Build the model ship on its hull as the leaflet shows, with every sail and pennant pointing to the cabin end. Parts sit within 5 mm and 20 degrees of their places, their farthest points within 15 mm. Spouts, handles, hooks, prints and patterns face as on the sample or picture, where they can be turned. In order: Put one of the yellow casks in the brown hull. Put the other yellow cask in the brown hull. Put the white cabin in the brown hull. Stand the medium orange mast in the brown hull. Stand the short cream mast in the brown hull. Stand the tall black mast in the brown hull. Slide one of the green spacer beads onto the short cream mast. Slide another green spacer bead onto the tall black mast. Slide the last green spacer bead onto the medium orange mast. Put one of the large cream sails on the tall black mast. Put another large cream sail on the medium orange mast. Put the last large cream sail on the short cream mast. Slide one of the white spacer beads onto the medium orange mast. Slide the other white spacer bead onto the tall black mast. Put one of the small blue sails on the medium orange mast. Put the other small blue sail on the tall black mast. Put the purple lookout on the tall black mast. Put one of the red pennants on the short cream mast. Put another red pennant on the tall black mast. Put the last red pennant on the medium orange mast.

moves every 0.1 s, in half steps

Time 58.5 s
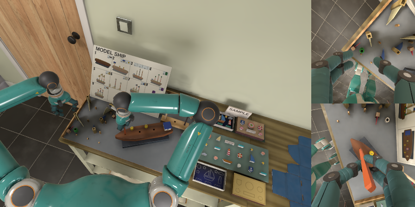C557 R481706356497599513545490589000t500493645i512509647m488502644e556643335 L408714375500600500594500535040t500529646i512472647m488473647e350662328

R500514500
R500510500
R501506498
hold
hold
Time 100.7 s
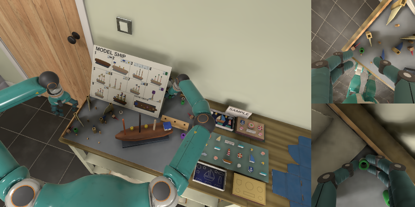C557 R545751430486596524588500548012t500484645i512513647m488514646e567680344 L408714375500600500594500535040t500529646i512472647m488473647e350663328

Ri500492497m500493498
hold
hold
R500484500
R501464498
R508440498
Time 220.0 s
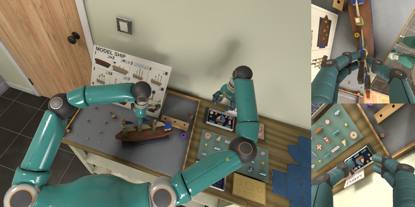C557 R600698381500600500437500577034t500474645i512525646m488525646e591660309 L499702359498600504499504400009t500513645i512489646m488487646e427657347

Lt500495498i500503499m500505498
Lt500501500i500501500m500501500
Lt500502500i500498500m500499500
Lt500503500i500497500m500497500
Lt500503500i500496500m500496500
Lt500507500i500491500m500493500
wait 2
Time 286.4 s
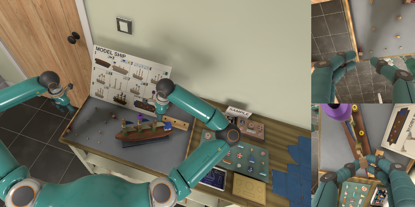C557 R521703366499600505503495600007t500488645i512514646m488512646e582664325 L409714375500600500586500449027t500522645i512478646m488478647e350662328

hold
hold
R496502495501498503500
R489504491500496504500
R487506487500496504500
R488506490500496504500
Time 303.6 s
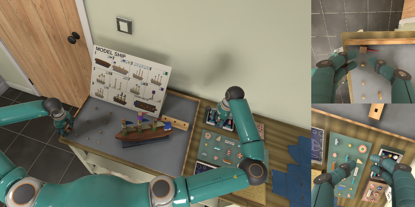C557 R595713366500600500499500600027t500477646i512521647m488522647e599667292 L404745364500600500539500592022t500520645i512481647m488481646e343669323

hold
L500500500
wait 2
L500502500500504500500
L497508501500506500500
L499514502
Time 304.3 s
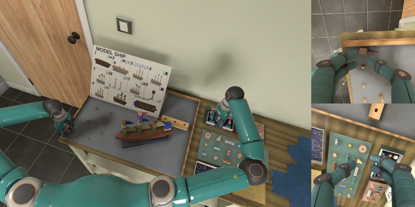C557 R595713366500600500499500600027t500477646i512521647m488522647e599667292 L404747364500600500541500591022t500520645i512481647m488481646e343670323

L499518502
L500520500
L500520500
L500514500
hold
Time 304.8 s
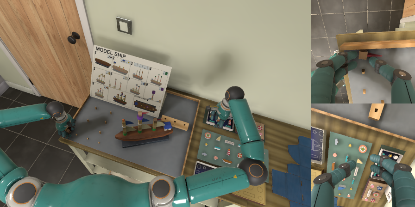C557 R595713366500600500499500600027t500477646i512521647m488522647e599667292 L404752364500600500541500591022t500520645i512481647m488481646e343672324

hold
Lt500496500i500505499m500503500
Lt500495500i500506499m500504500
Lt500495500i500506500m500504500
Lt500495500i500505500m500504500
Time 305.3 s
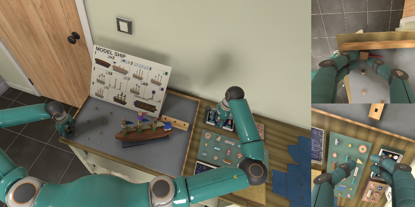C557 R595713366500600500499500600027t500477646i512521647m488522647e599667292 L404752364500600500541500591013t500516645i512486647m488484646e343672324

Lt500495500i500504500m500504500
Lt500501500i500500499m500504500
Li500500499m500504500
Lt500501499m500504500
Lm500504500
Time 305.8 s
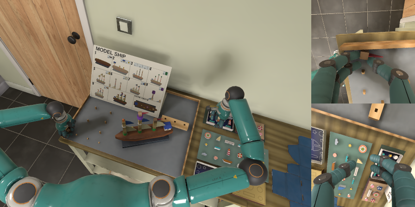C557 R595713366500600500499500600027t500477646i512521647m488522647e599667292 L404752364500600500541500591011t500516646i512486646m488489646e343672324

Lm500504500
Li500499500m500505500
Li500500501m500500499
Lt500495498i500504499m500503498
Lt500490496i500508497m500505497
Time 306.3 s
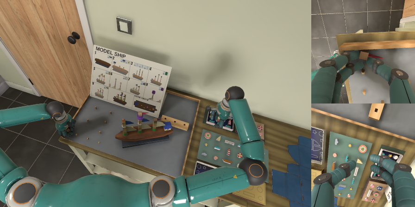C557 R595713366500600500499500600027t500477646i512521647m488522647e599667292 L404752364500600500541500591006t500514644i512486647m488494645e343672324

Lt500488495i500510496m500508497
Lt500492497i500509497m500505498
hold
Li500511496
Lt500493498m500501500
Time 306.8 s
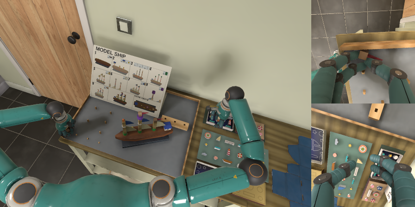C557 R595713366500600500499500600027t500477646i512521647m488522647e599667292 L404752364500600500541500591001t500511644i512486647m488500643e343672324

L501498498
L503484499t500492497i500512495m500502499
L507466500500502500500
L524448496499508502500t500491496i500513495m500503499
L543434492501516503500
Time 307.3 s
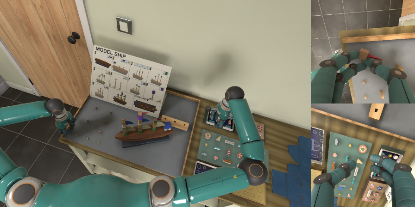C557 R595713366500600500499500600027t500477646i512521647m488522647e599667292 L406745364500600500544500590001t500511644i512486647m488501643e344670324

L559426490501518503500e536464526
L569422490500518504500
L574422489498518503500
L577424488499520502500
L578426486499520502500
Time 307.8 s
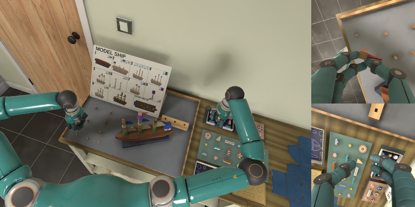C557 R595713366500600500499500600027t500477646i512521647m488522647e599667292 L426723360496600500560502580000t500511644i512486647m488501643e356660333

L576426485500518504500
L576426485500518504500
L576426485498518503500e570456521
L576424482499520502500e576454516
L576424482499520502500e575460513
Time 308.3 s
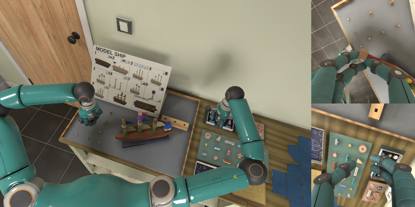C557 R595713366500600500499500600027t500477646i512521647m488522647e599667292 L446702356493600501573505568000t500511644i512486647m488501643e374649339

L580432480498518503500e581464512
L586440482498518503500e590466508
L593450482498518503500e596472507
L596462484499518502500e599480505
L594474487499520502500e597486501
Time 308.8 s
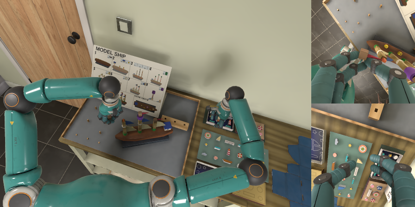C557 R595713366500600500499500600027t500477646i512521647m488522647e599667292 L470689351490600500583508555000t500511644i512486647m488501643e399641341

L585488491498520503500
L562502493498518503500
L539512495499516502500
L517512499500510500500
hold
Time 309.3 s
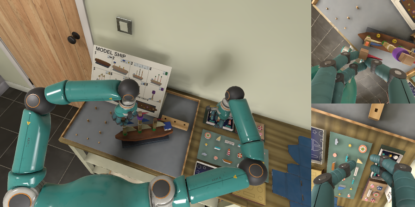C557 R595713366500600500499500600027t500477646i512521647m488522647e599667292 L482690349488599500590511543000t500511644i512486647m488501643e415642341

hold
hold
L498502506503502499500
L497502512503504499500
L496504517503504499500
L496506517503504499500
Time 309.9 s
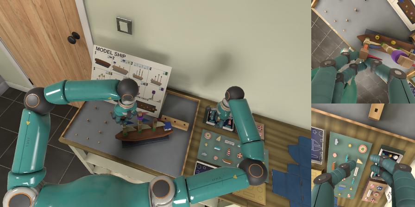C557 R595713366500600500499500600027t500477646i512521647m488522647e599667292 L482690351488599502591510541000t500511644i512486647m488501643e414642342

L499508509
L501510503
L500510500
L500510500
L500512500
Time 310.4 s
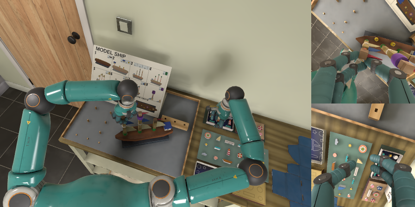C557 R595713366500600500499500600027t500477646i512521647m488522647e599667292 L481693352489599503591509540000t500511644i512486647m488501643e414644343

L500516500
L500512500
hold
hold
L500504500500498500500
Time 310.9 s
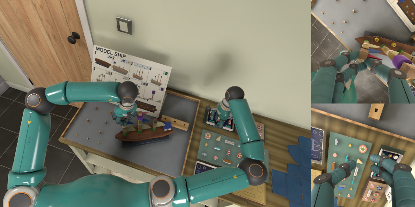C557 R595713366500600500499500600027t500477646i512521647m488522647e599667292 L481695353489599503591509540000t500511644i512486647m488501643e413645343

L501508503500494500500
L501508503
Lt500492497i500514495
hold
hold
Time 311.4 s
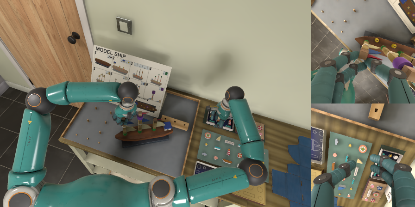C557 R595713366500600500499500600027t500477646i512521647m488522647e599667292 L481696353488599503590509542000t500511644i512486647m488501643e414645344

Lt500496499i500507498m500501500
Lt500499500i500499500m500499500
Lt500501500i500498500m500498500
Lt500503500i500497500m500497500
Lt500504499i500497499m500496500
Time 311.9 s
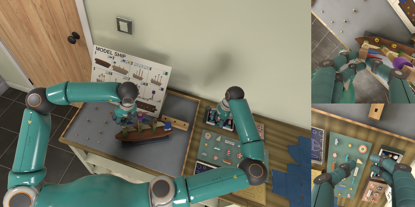C557 R595713366500600500499500600027t500477646i512521647m488522647e599667292 L481696353488599503590509542005t500513645i512483647m488499643e414645344

hold
Lt500502500i500499500m500492501
Lt500501501i500502500m500489502
Lt500501501m500489502
Lt500501501m500492502
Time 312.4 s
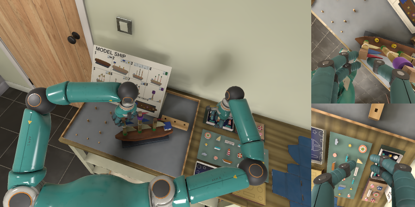C557 R595713366500600500499500600027t500477646i512521647m488522647e599667292 L481696353488599503590509542014t500516645i512483646m488487645e413645344

hold
hold
Lt500501500
L500496500
L500492500
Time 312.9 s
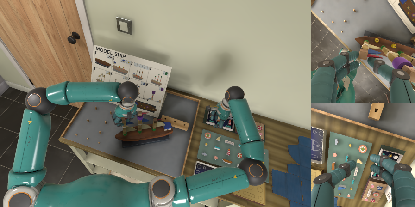C557 R595713366500600500499500600027t500477646i512521647m488522647e599667292 L481696353488599503590509542016t500518645i512484646m488484646e414645344

L500484500
L500474500
L500468500
L497466501
L481470507
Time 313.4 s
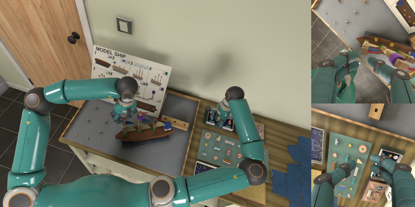C557 R595713366500600500499500600027t500477646i512521647m488522647e599667292 L481688353488599503590509542017t500518645i512484646m488484646e414642342

L451476516
L424488525498500499500
L408500531498500496500e411506502
L402508534
L401512531499500497500
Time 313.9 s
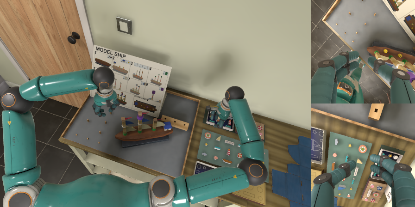C557 R595713366499600500499500600027t500477646i512521647m488522647e599667292 L462687360491600502590508542017t500518645i512484646m488484646e396643342

L402516534499500494500
L403518535499500494500
L403522535498500496500
L403522535499500497500
L403522535498500496500e426524474
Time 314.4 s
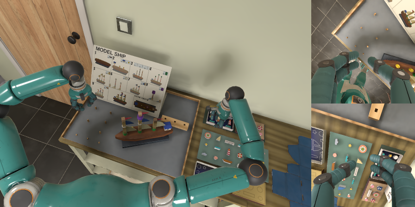C557 R595713366499600500499500600027t500477646i512521647m488522647e599667292 L434692370496600501591503542017t500518645i512484646m488484646e372651339

L405520536499500494500e433522471
L409520534e440522471
L417520532499500497500
L433518526499500497500
L453516517
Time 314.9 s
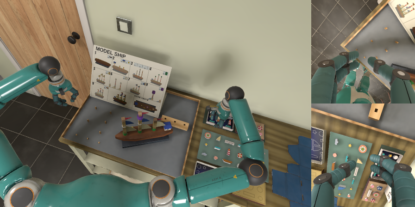C557 R595713366500600500499500600027t500477646i512521647m488522647e599667292 L412697379500600500591500542017t500518645i512484646m488484646e357657332

L472512510
hold
hold
hold
hold
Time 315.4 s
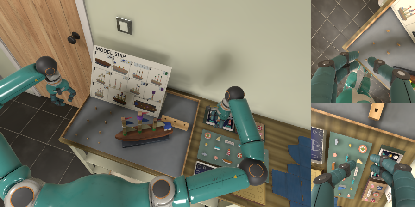C557 R595713366500600500499500600027t500477646i512521647m488522647e599667292 L410698380500600500591500542017t500518645i512484646m488484646e355658331

L500500500
hold
hold
hold
hold
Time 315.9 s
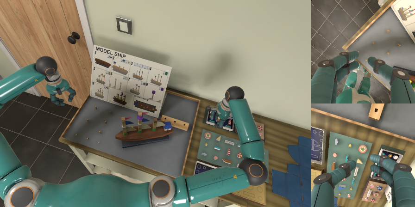C557 R595713366500600500499500600027t500477646i512521647m488522647e599667292 L410698380500600500591500542017t500518645i512484646m488484646e355658331

done
